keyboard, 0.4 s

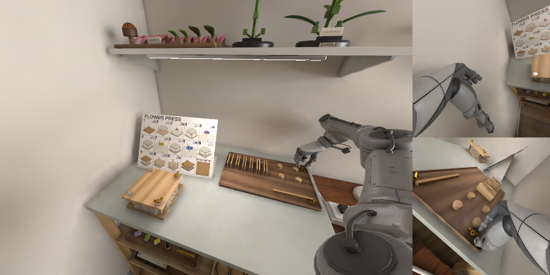R 515 531 602, 0 100 0, -99 0 15, 7, tips 16 34 134, 17 67 136, 7 47 80, -11 43 71. L -472 179 175, 0 100 0, 45 0 -89, 104, tips 9 10 133, 25 -112 135, 6 -113 135, -11 -113 131. Base. Head -27 30. Camera 559, 0 51 86, 100 0 0

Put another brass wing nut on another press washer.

R> d1 f4 s2 q2 x7 thumb 1 13 -4 index 2 -11 -4 middle 0 0 -2 ring 0 0 -2
